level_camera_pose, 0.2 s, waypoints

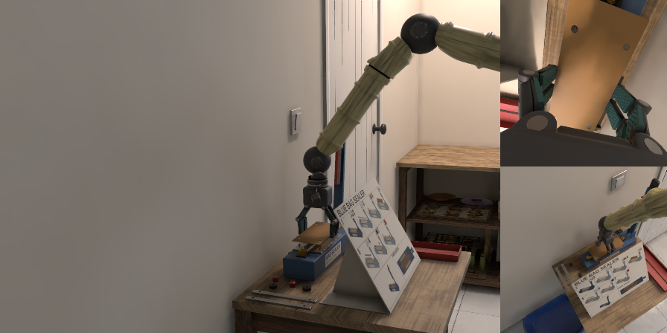R 196 588 1870, 0 100 0, -89 0 45, 91. Base. Camera 691, -1 19 98, 100 3 0
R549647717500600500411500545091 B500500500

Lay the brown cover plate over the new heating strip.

R549648717500600500411500545086
